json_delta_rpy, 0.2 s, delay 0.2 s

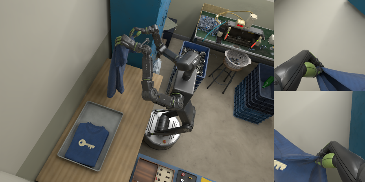R 573 -213 1362, 47 65 -60, 85 -16 49, 0, tips 16 40 126, 23 52 126, 3 47 125, -12 47 121, -28 49 109. L 581 91 1565, 78 -8 -62, -62 7 -78, 0, tips 13 -43 124, 22 -50 126, 3 -51 125, -12 -47 122, -28 -48 109. Base. Camera 237 1013 2490, 9 -53 -84, -95 -30 9

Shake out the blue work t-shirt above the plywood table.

{"right": {"position": {"x": -0.3, "y": 1.1, "z": 16.6}, "rotation": {"roll": -4.5, "pitch": -2.2, "yaw": -1.2}}, "left": {"position": {"x": -2.1, "y": 14.0, "z": -6.3}, "rotation": {"roll": -0.1, "pitch": 0.3, "yaw": -0.7}}}
